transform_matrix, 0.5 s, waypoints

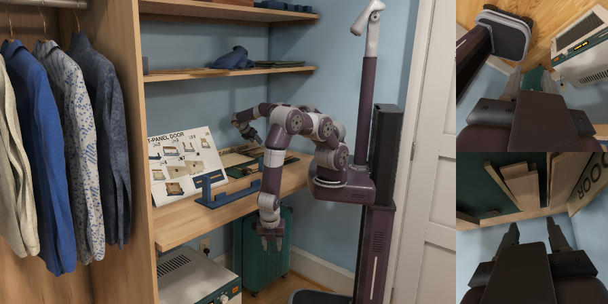R 501 -520 979, -40 -60 -69, 84 -55 0, 54. L 249 382 817, -3 -33 -94, 99 8 -6, 40. Base. Camera 75 1548 1514, 27 -92 -28, -96 -28 -1
right matrix: 0.378 0.836 -0.398 0.501 0.580 -0.549 -0.602 -0.520 -0.722 -0.004 -0.692 0.979; gripper: 0.054
left matrix: -0.097 0.995 -0.026 0.249 0.941 0.083 -0.328 0.382 -0.325 -0.056 -0.944 0.817; gripper: 0.040
base: 0.000 0.000 0.000

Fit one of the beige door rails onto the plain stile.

right matrix: 0.376 0.838 -0.395 0.499 0.583 -0.545 -0.602 -0.519 -0.720 -0.004 -0.694 0.915
left matrix: -0.097 0.995 -0.025 0.249 0.940 0.083 -0.330 0.382 -0.326 -0.056 -0.944 0.816
